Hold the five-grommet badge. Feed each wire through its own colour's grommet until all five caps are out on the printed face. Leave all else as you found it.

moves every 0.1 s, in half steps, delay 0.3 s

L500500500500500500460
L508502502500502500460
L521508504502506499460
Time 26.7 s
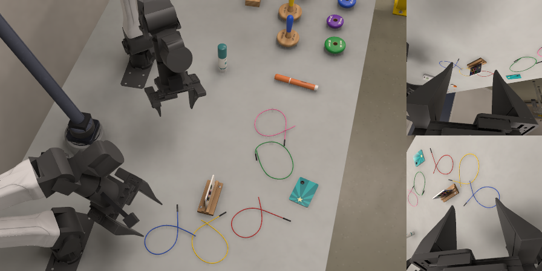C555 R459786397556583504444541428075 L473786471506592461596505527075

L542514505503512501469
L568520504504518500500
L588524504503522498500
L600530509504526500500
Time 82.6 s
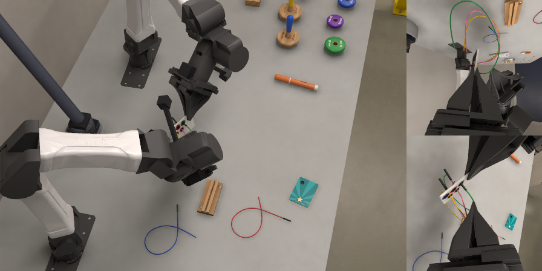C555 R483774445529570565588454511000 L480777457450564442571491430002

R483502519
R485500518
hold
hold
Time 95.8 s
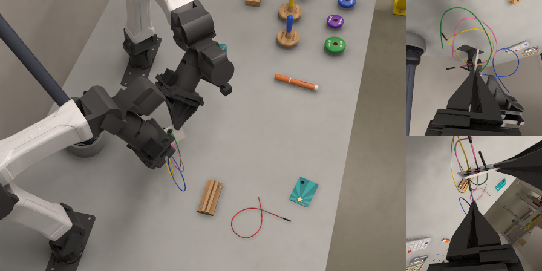C555 R469769433554584506572450548001 L474776450445567451548477415002

R498500501
R499502505
R497504506
R497504506
hold
R499502503
hold
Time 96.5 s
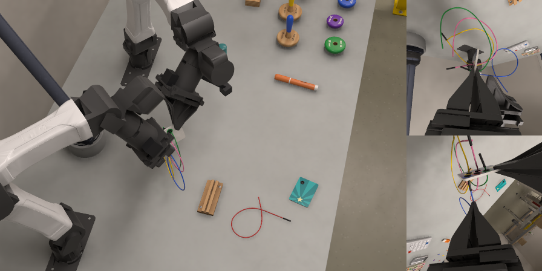C555 R468770434554584506572450547001 L474776450445567450548477415002

hold
hold
R499504505
R494506510
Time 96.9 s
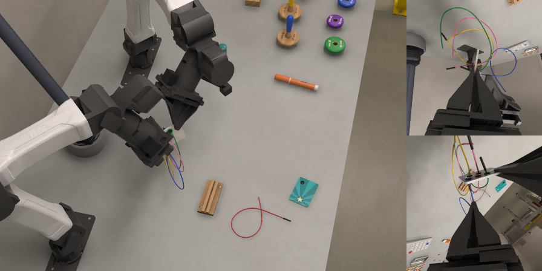C555 R468770435554584506572450547001 L474776450445567450548477415002

R493506516
R494504517
R493506520
R491508519
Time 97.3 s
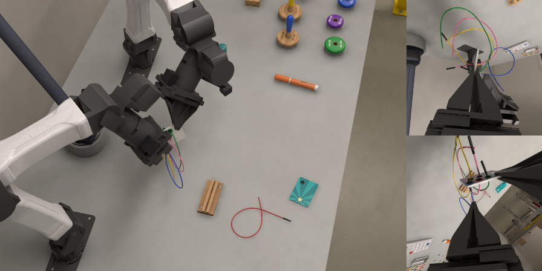C555 R467771436554584506573450547001 L474776450445567450548477415002

R490508518
R492506514
R495504507
hold
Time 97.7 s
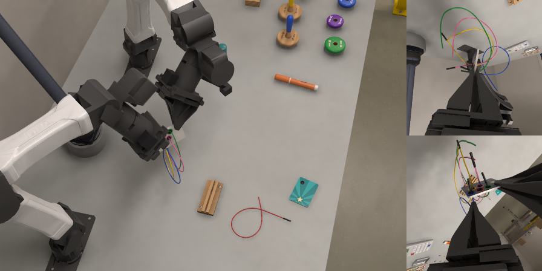C555 R465772440554584506573450547001 L474776450445567450548477415002

hold
hold
hold
R502500499500500500517
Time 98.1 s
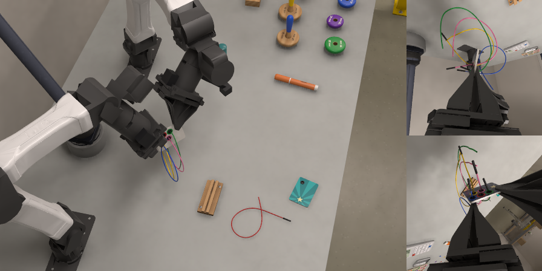C555 R464772441554584506573450547001 L474776450445567450548477415002

hold
hold
hold
R496494500
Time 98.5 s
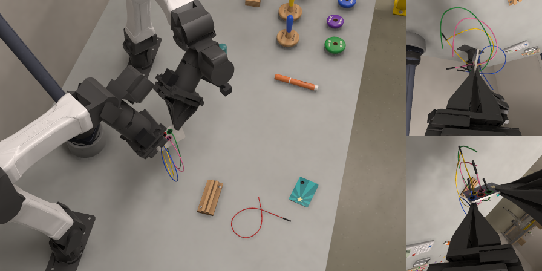C555 R464772441554584506573450547012 L474776450445567450548477415002

R488484500
R479466496498500501500
R466448490
R486454476492496502500
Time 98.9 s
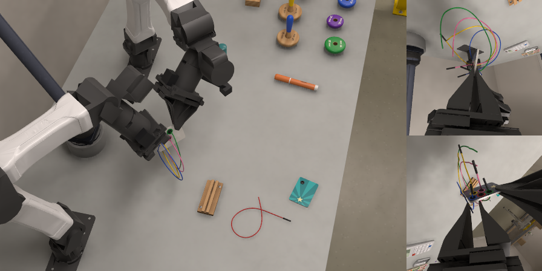C555 R464772441554584506573450548018 L474776450445567450548477415002

R529486455486490504500
R568516446480486505500
R589536446478484506500
R599544447479486503500
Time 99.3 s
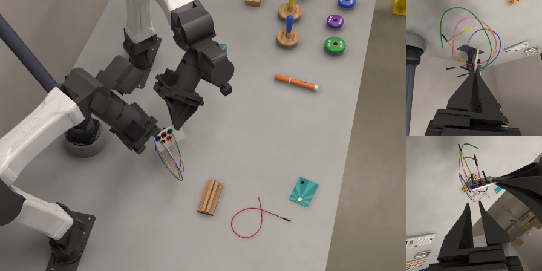C555 R461764439553585505572452550018 L474776450445567450548477415002

R602550445479484503500
R599550444481484504500
R597550443482484506500
R599552451482484506500
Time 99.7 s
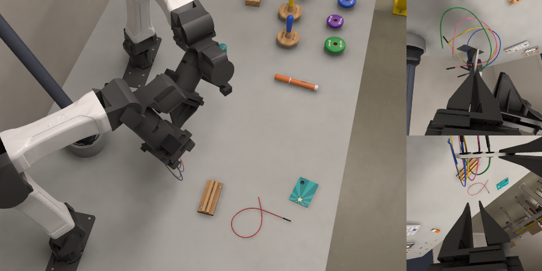C555 R477771428550587497568463563018 L474776450445567450548477415002

R604554464481482507500
R610556477483482507500
R612554490484484509500
R610554498484484509500
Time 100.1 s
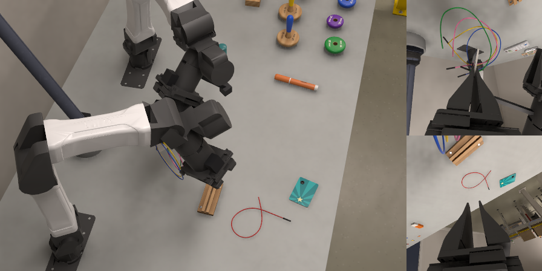C555 R496781418547588491562474574018 L474776450445567450548477415002

R607556500484484509500
R588562500485484511500
R569572499487488510500
R544570500
